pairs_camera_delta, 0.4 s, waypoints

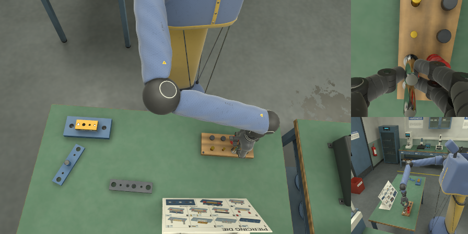R 316 152 1294, -7 40 92, 5 -92 40, 12, tips 0 -18 176, 15 16 178, -15 17 178. Base. Camera 1323, 7 -40 -91

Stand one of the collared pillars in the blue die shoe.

position x=+0 y=-1 z=-1 grip=-12 thumb thumb_x=+0 thumb_y=+16 thumb_z=-8 index index_x=+0 index_y=-12 index_z=-5 middle middle_x=+0 middle_y=-14 middle_z=-6 | base forward=+0 left=+0 turn_left=+0.0
